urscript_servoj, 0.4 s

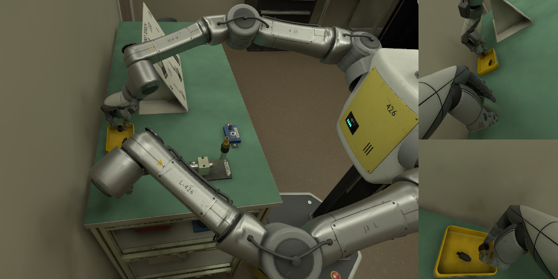R joints 95 30 -107 41 -88 50 -128, 866 -140 57, 0 0 -100, 96 -26 0, 5, tips 16 35 134, 17 64 136, 7 48 68, -11 46 60. L joints 70 32 -42 66 82 -73 -27, 799 104 77, 0 0 -100, -42 91 0, 17, tips 16 -32 134, 26 -65 135, 7 -66 135, -11 -47 60. Torso joints 652. Base. Camera 638 488 688, -9 -67 -74, -100 5 8
servoj([1.6640, 0.5302, -1.8615, 0.7079, -1.5436, 0.8695, -2.2270]) # right
rq_move(243) # right
set_thumb([0.016, 0.035, 0.134]) # right
set_index([0.017, 0.064, 0.136]) # right
set_middle([0.007, 0.048, 0.068]) # right
set_ring([-0.011, 0.046, 0.060]) # right
servoj([1.2146, 0.5550, -0.7317, 1.1522, 1.4286, -1.2719, -0.4699]) # left
rq_move(213) # left
set_thumb([0.016, -0.032, 0.134]) # left
set_index([0.026, -0.065, 0.135]) # left
set_middle([0.007, -0.066, 0.135]) # left
set_ring([-0.011, -0.047, 0.060]) # left
set_torso([0.652])
set_base([0.000, 0.000, 0.0000])

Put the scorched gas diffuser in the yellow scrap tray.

servoj([1.6121, 0.4995, -1.8612, 0.6615, -1.5536, 0.8233, -2.2389]) # right
rq_move(250) # right
set_thumb([0.016, 0.036, 0.134]) # right
set_index([0.017, 0.064, 0.137]) # right
servoj([1.2142, 0.5562, -0.7315, 1.1554, 1.4283, -1.2723, -0.4680]) # left
rq_move(251) # left
set_thumb([0.015, -0.049, 0.129]) # left
set_index([0.023, -0.056, 0.132]) # left
set_middle([0.006, -0.059, 0.132]) # left
set_ring([-0.011, -0.046, 0.060]) # left
set_base([0.000, 0.000, -0.0002])
